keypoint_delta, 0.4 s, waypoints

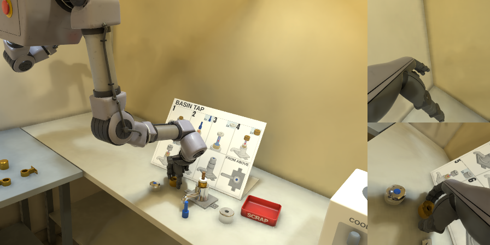R 19 653 1079, 0 100 0, -37 0 93, 56, tips 15 12 124, 24 83 126, 5 83 125, -11 41 63, -27 38 57. L -391 244 1632, 44 87 23, 30 10 -95, 96, tips 15 12 123, 26 -105 124, 5 -106 125, -16 -106 122, -40 -102 103. Base. Camera 671, 3 36 93, 100 -8 0

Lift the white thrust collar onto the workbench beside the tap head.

R502469498497499505501499497t500500500i500500500r500499503l500500503 B500500500
